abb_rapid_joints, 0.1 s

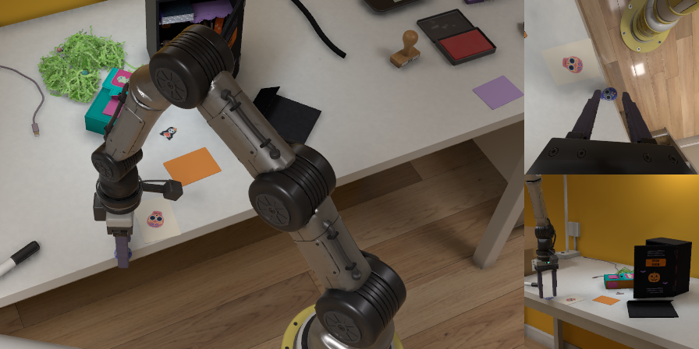R joints -28 42 5 112 0 21 -37, 362 191 20, 0 0 -100, -91 41 0, 40. Camera -418 440 1238, 53 -34 -78, -45 -89 8
MoveAbsJ [-28.0,42.2,5.4,111.7,-0.5,20.8,-37.3], vmax, fine, tool0;
g_MoveTo 40.0;

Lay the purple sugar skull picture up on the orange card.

MoveAbsJ [-28.3,41.6,6.1,111.7,-0.5,20.6,-14.5], vmax, fine, tool0;
